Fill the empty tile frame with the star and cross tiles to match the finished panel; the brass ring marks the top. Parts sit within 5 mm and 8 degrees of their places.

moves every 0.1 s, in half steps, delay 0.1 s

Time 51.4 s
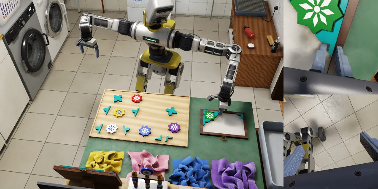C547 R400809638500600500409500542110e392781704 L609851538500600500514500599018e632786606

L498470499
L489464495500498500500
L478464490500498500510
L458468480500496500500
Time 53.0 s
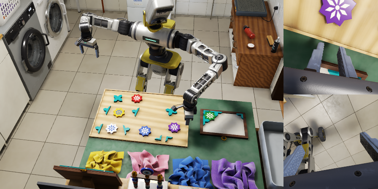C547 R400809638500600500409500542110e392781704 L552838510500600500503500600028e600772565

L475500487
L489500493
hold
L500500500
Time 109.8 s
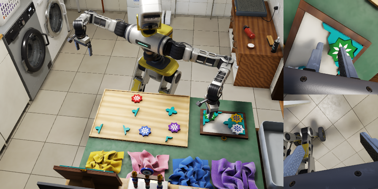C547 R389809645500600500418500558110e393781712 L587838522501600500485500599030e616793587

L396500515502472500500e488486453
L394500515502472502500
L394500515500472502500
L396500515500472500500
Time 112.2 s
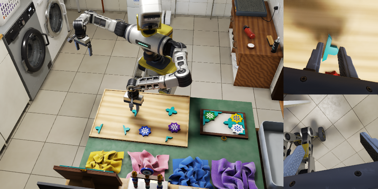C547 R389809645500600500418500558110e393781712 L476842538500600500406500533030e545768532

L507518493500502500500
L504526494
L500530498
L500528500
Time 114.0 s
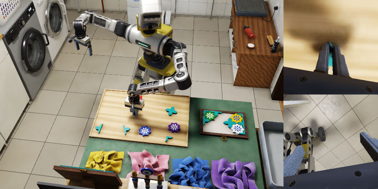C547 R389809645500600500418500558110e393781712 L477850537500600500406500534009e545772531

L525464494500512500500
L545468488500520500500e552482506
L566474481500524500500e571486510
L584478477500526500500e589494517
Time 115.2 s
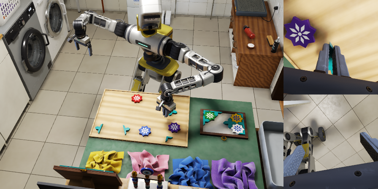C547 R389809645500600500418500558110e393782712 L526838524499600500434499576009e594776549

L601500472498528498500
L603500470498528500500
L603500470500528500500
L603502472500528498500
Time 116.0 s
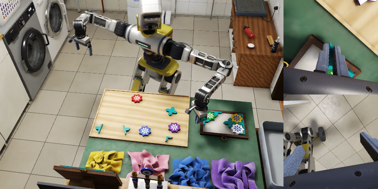C547 R389809645500600500418500558110e393781712 L572838511499600500471500596009e611787571

L601502472498528498500
L603510470498528498500
L601518470500528500500
L586524475500528500500e497500494
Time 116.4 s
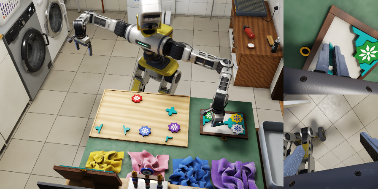C547 R389809645500600500418500558110e393781712 L594839505500600500492500600009e613788575

L568524480498526498500e495502488
L546520484498522498500
L527514490498516498500
L512506495
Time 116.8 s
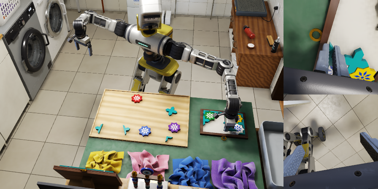C547 R389809645500600500418500558110e393781712 L610844500500600500511500599009e612788572

L504502498500502500500
L500500500
hold
hold
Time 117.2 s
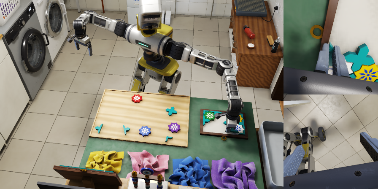C547 R389809645500600500418500558110e393781712 L612845500500600500514500599009e611788572

hold
L498504500
L496508500
L496512500
L498516502
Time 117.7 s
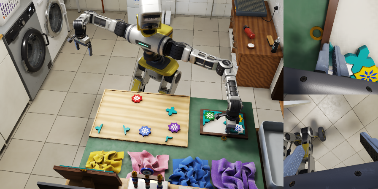C547 R389809645500600500418500558110e393781712 L611846500500600500514500599009e611788572

L500518502
L500518500500498500500
L500512500
L500506500500500500510
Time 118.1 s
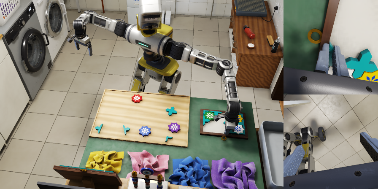C547 R389809645500600500418500558110e393781712 L611850500500600500514500599009e611787572

L500502500500500500509
hold
hold
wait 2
L500486500
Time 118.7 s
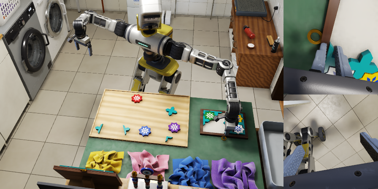C547 R389809645500600500418500558110e393781712 L611851500500600500513500599018e611787572

L498470500
L490464499500502500500
L478464498500502500510
L458468497500502500500
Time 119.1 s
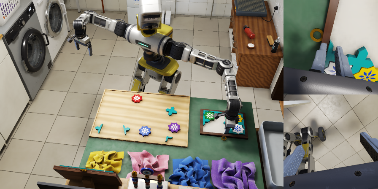C547 R389809645500600500418500558110e393781712 L610844500500600500514500599018e612787572

L438474495500502500500
L422480494500502500500
L410484493
L404490492502502500500
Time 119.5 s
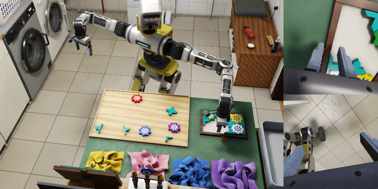C547 R389809645500600500418500558110e393781712 L597839499500600500516500599028e611786570

L404496492500504500500
L404500492
L406500490500502502500
L406500490502504502500
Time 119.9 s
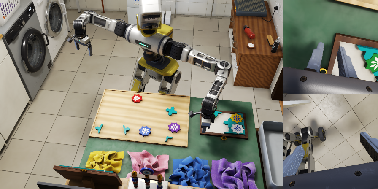C547 R389809645500600500418500558110e393781712 L573838497500600500518500598028e606782563

L404500492
L404500492500502500500
L406500492498502500500e454476456
L404504492500504502500e448474455
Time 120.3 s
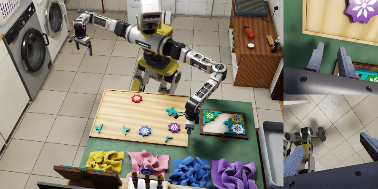C547 R389809645500600500418500558110e393781712 L552838495500600500520500598028e598778553

L408510490
L420514491500502500500
L434514495
L456510496498502500500
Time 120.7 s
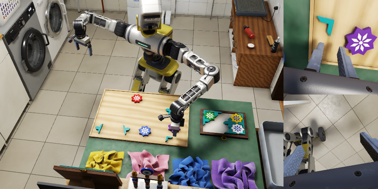C547 R389809645500600500418500558110e393781712 L533840493500600500522500598028e586774543

L474508498
L488504499500502502500
hold
hold
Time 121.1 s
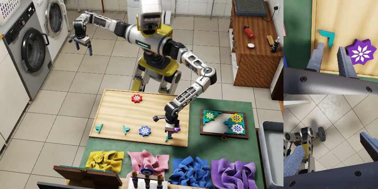C547 R389809645500600500418500558110e393781712 L528842493500600500523500597028e581773540

L502518500500498500500
L502536500500494500500
L502538498
L502532500
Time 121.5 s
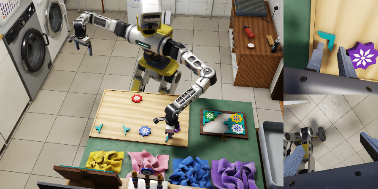C547 R389809645500600500418500558110e393781712 L529847493500600500520500598028e581775540

L500522500
L500514500
hold
hold
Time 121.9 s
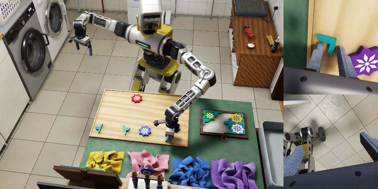C547 R389809645500600500418500558110e393781712 L529851493500600500520500598028e580776539

L500500500500500500472
hold
hold
hold
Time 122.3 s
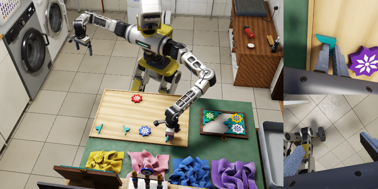C547 R389809645500600500418500558110e393781712 L529851493500600500520500598009e580776539

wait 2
L500484500
L500468500
L504462502500492500500e509484507
L510464503500484500500
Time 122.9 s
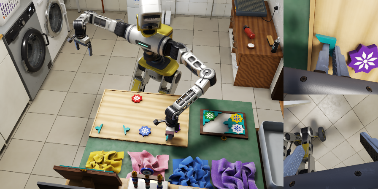C547 R389809645500600500418500558110e393781712 L529849493500600500520500598009e581776540

L520470506500476500500
L527474508500468500500
L535478511500464500500
L541480513502464500500
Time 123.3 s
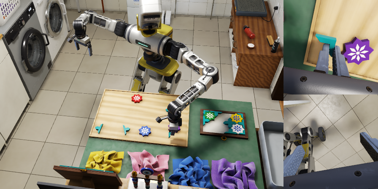C547 R389809645500600500418500558110e393781712 L533841494500600500502500600009e585774543

L543488514502464500500
L543496514500466498500
L543498514500466498500
L541500513500464500500
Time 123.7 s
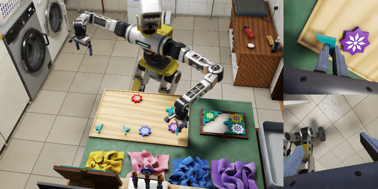C547 R389809645500600500418500558110e393781712 L542838497500600500475500597009e593775548

L543500514500464500500
L543500514500466500500
L543500514500466500500
L541500513500466500500
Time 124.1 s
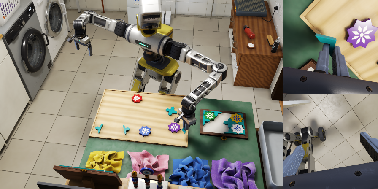C547 R389809645500600500418500558110e393781712 L552838500500600500450500586009e599778554

L541500513502466500500
L543500514502464500500
L543500514500464500500
L543500514500466498500
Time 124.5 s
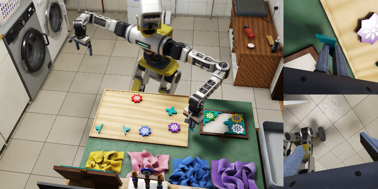C547 R389809645500600500418500558110e393781712 L560838503500600500431499572009e605781560

L543502514500466498500
L541502513500464500500e517520532
L543508514500464500500e516524529
L541518513500466500500
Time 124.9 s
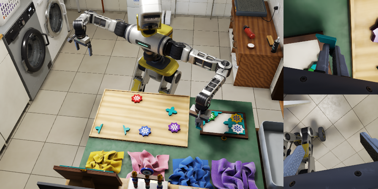C547 R389809645500600500418500558110e393781712 L571838506500600500412500548009e609785567

L537526513500466500500
L529526510500466500500
L520522506500474500500
L512514503500482500500
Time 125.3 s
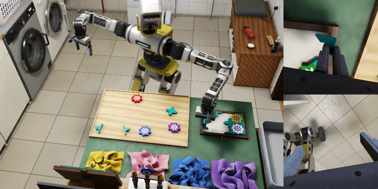C547 R389809645500600500418500558110e393781712 L579843509500600500403500523009e612788573

L504506502500490500500
L502502500
hold
L500500500
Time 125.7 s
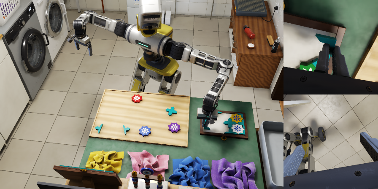C547 R389809645500600500418500558110e393781712 L580845509500600500401500514009e612789574

hold
L500502500
L500508500
L498514500
L498518500
L500518500
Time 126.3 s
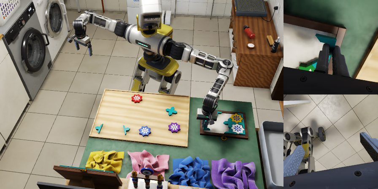C547 R389809645500600500418500558110e393781712 L580847509500600500401500514009e612788574

L500516500
L500512500
L500508500500500500510
L500504500500500500509
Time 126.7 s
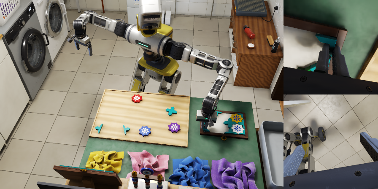C547 R389809645500600500418500558110e393781712 L580850509500600500401500514009e612788573

L500500500
hold
hold
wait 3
L500484500
